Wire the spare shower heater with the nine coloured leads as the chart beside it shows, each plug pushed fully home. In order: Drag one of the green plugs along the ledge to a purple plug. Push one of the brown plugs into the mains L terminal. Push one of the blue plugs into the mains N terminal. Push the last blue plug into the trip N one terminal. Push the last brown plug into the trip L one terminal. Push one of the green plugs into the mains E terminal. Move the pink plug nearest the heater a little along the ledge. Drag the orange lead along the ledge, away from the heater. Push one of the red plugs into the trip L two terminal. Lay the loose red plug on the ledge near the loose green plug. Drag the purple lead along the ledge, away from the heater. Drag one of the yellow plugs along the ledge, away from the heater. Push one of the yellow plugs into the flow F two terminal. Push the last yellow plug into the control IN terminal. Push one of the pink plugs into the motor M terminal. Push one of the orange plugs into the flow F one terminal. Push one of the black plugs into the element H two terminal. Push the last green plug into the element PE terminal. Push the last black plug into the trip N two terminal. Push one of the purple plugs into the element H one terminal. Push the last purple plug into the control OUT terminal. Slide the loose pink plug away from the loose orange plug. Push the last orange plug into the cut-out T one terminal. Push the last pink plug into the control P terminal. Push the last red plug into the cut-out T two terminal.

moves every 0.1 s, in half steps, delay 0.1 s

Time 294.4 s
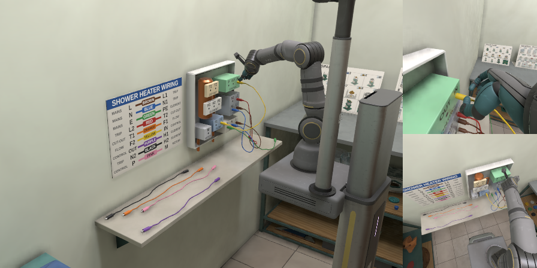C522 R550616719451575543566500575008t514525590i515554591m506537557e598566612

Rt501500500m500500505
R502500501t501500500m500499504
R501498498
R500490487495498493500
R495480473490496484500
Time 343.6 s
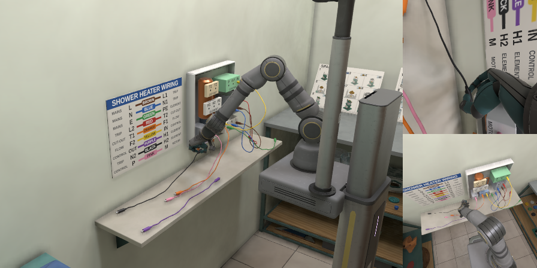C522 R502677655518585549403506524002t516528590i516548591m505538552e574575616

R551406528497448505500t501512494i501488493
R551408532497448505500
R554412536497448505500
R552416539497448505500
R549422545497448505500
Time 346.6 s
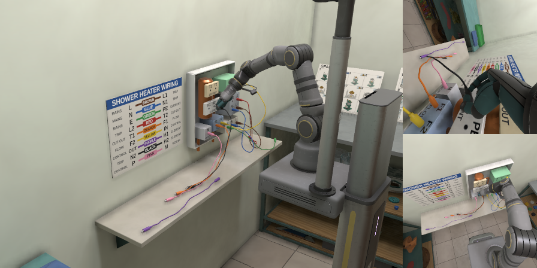C522 R521639677459587528444500417002t515528591i515548592m505538552e591570624

R489498508
R488498510
hold
Rt500507497i502493496
Rt500508496i502492495
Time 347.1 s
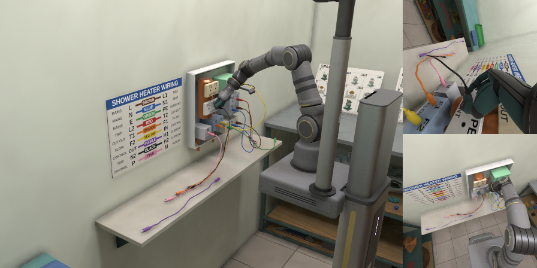C522 R520638678459587528444500417002t516528591i516548592m505538552e590571625

Rt500510495i502491494
Rt499511495i501490494
Rt500512494i501489493
Rt500513494
hold
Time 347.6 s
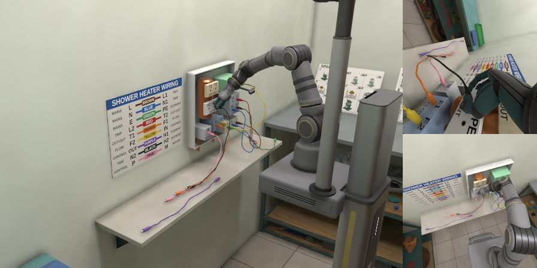C522 R520639678459587528444500417002t515528590i515548591m505538552e590571625

Ri503488493
R496498507500494500500t501518490i504483488
R494500508500484500500t501519489
R492500512500480500500
R489502513500478500500i504482487
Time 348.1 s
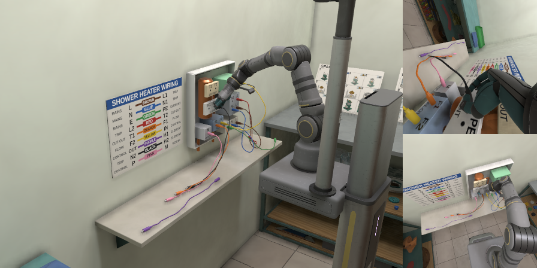C522 R520639679457587526448500414002t516528590i515548591m505538552e589572627

R488500512500482500500
R486500511500484500500
hold
hold
hold
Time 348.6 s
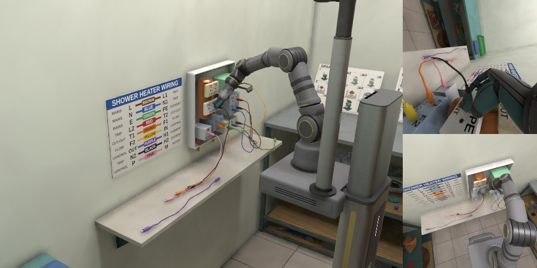C522 R519638679455587521457500410001t517529590i516548591m505538552e587574630

hold
hold
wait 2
R496500503t499512494i502488493
R499498502t500503499i501497499
Rt500499500i500501500
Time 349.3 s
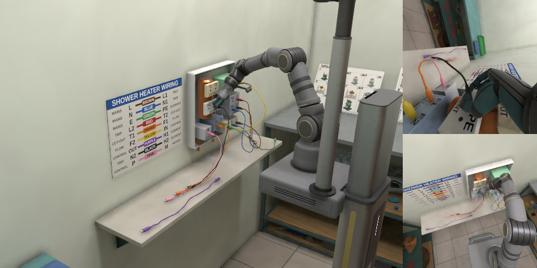C522 R519638680455587521457500410001t517529590i516548591m505538552e587574631

R500498500t500498500
R503492499t499498500i499502500
R508484497t499497500i499502500
R512472495i500503500
R514466494i500503500m500499502
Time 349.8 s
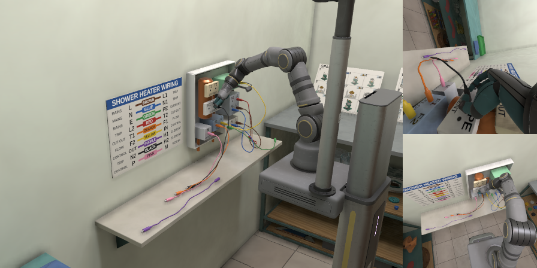C522 R519637679455587521457500410006t517526590i515551592m505538552e588574629

R511472496t499500500i500502500m500500505
Rt498500500m500500505
Ri499501500m500500505
Rm500500505
hold
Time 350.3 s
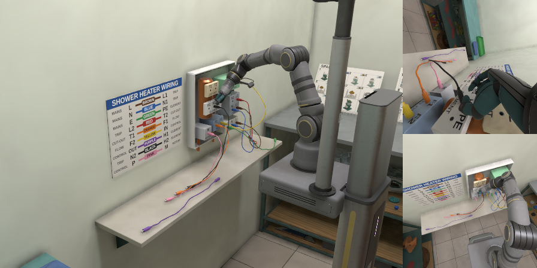C522 R521633679455587521457500410008t515525590i515553592m505537558e589573628

Rm500500503
R504496502500502500500
R520484510500508500500
R541470520503518499500
R563460536504528500500
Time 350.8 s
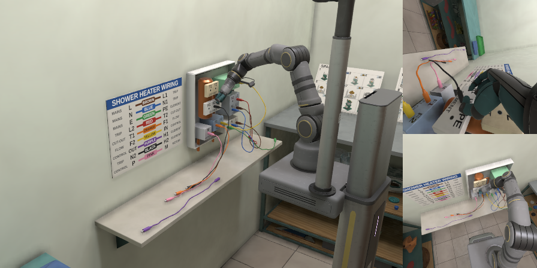C522 R523631680456587523454500411008t515525590i515554592m505537562e590572627

R579454548507538499500
R589456555510544498500
R592458561511548496500
R592462561511550496500
R592466561511550496500
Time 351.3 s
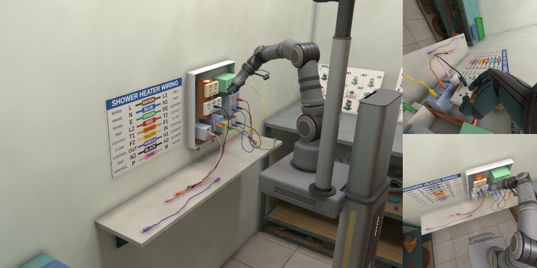C522 R540623691466585540431506428008t515525590i515554592m505537562e598568620

R590468562512550495500
R590472562510550494500
R586476561511550492500
R584482560511550492500
R580488560511550492500
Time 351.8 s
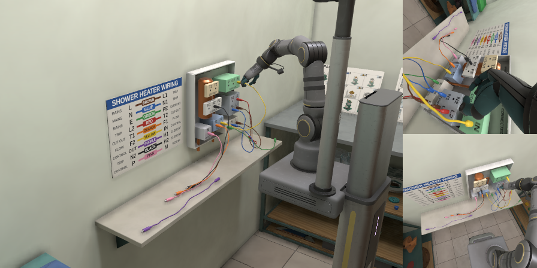C522 R558618703485583554411513456008t515525590i515554592m505537562e603566616

R576494558512550490500
R571504560513550491500
R566514560513550491500
R560526559516550490500
R554538558516548490500
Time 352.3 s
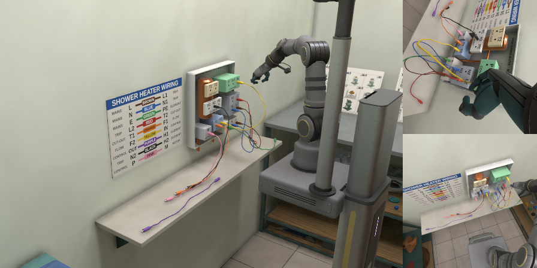C522 R573619715510578562403521489008t515525590i515554592m505537562e604566615

R547556559519548489500
R541572561519548489500
R533592563520546487500
R528608565518544487500
R523622567516538490500
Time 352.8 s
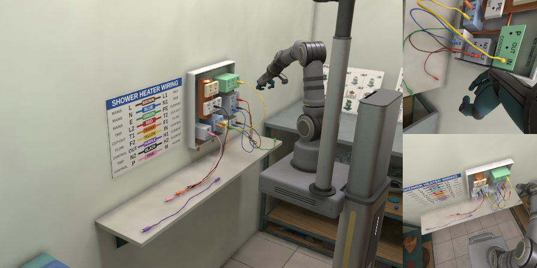C522 R582632727536569563407527523008t515525590i515554592m505537562e600567620

R521630566513532491500
R519634565509526496500
R522634564505518498500
R524636563502510505500
R529636563499502511500
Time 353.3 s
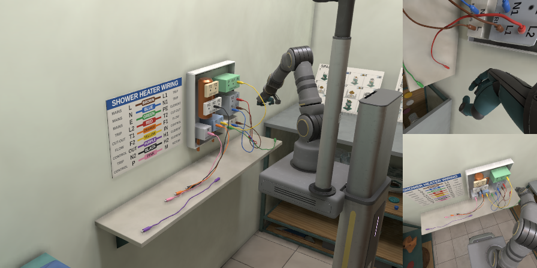C522 R587658740548564560413529540008t515525590i515554592m505537562e596576638

R534634562495494520500
R540626558493488528500
R549614554492480534500
R555602547492474538500e656630555
R556586539493472537500e629628537
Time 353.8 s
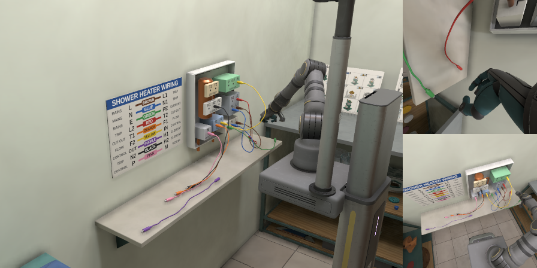C522 R594683750533574559407517532008t515525590i515554592m505537562e621596656

R550574534492474534500e590618525
R540564527494478526500
R530558521495482520500
R518540513496488512500
hold
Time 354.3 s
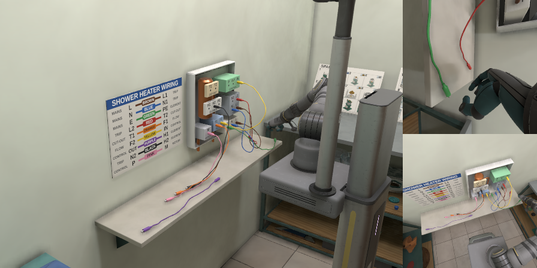C522 R601696756511581558402501518008t515525590i515554592m505537562e633615661

hold
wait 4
R498500499
R496500498
hold
hold
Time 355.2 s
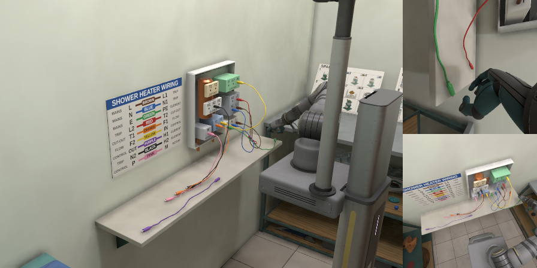C522 R601697756510581558401500516008t515525590i515554592m505537562e633616661

R498500499
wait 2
R499518493t500497500i500503500
R498536486500498500500
R499548484
R497548487
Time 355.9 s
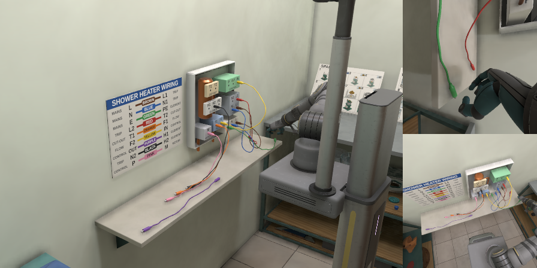C522 R601700755510581558401500516011t515523590i515556592m505537562e634619661

R498540495
R499534502
R500524504
R498518504
hold
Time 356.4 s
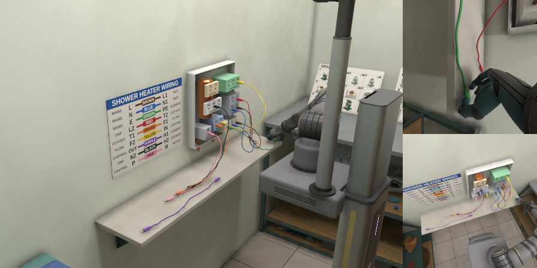C522 R601708754509581558401500515012t515522590i515557592m505537562e634624662

R500506500
hold
Rt499500500
hold
Rt500500501
Rt500502501i500498501
Rt501505500i501496500
hold
Ri501495500
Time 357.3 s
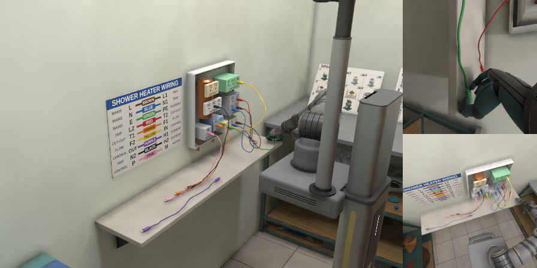C522 R601708754509581558401500516008t514525590i515555591m505537562e634624662

Ri500495500
hold
Rt500501500i500496500
Rt500502501i500496501
Ri500496501
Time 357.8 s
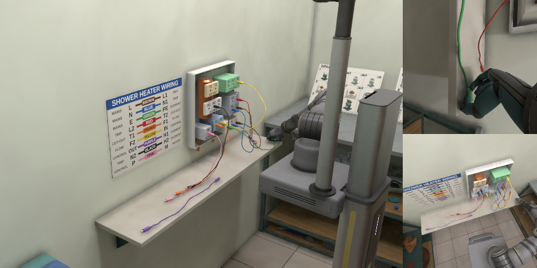C522 R601708754509581558401500516004t514527590i515551591m505537562e634624662

Rt500498500i500498500
Rt501503498i501497498
Rt502508496i502493496m500500497
Rt502512494i502490494
Rt502510495
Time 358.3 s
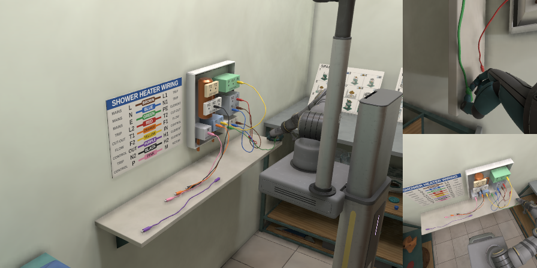C522 R601708754509581558401500516002t515529590i516549590m505537560e634624662

Rt502511495i502489495m500500497
Rt502511495
Rm500500497
Rm500500497
hold
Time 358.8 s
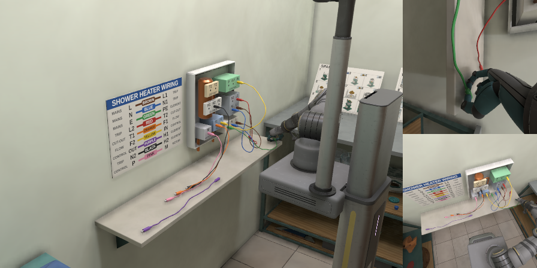C522 R601707755509581558401499516000t514530589i521547590m505537556e634624662

hold
Rm500500498
hold
Rt504510495i496491495m500501498
R500506496
R500500496
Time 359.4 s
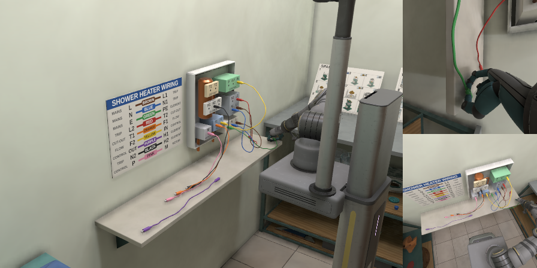C522 R601707755509581558401499516000t514530589i522547590m506538553e634624662

R499492493
R498484490t505511495i496490494
R496476489
R497472487t504507497i496493495
R496478489t502504498i499496498
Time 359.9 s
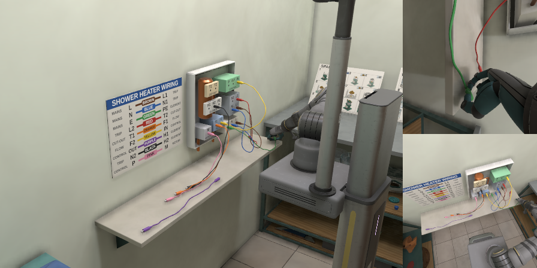C522 R601705753509581558401500516001t516529590i516548591m505538553e636620661

hold
hold
hold
hold
hold
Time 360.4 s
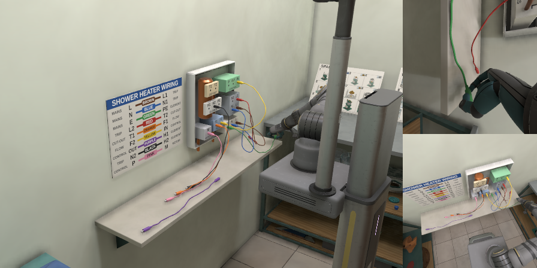C522 R601703752509581558401500516002t517529590i515548591m505538553e636619660

hold
hold
hold
Rt499505498
R500498500
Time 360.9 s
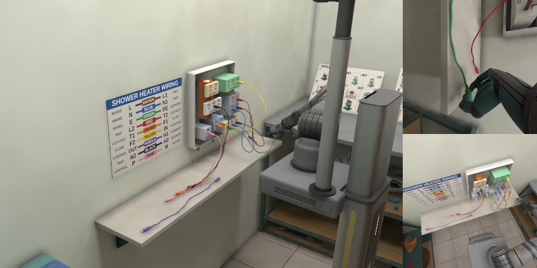C522 R601703752509581558401500516002t517529590i515548591m505538553e636619660

R501486498500498500500
R502472492497496501500
R508460470490492497500
R514456445482486496500
R520458414474478494500
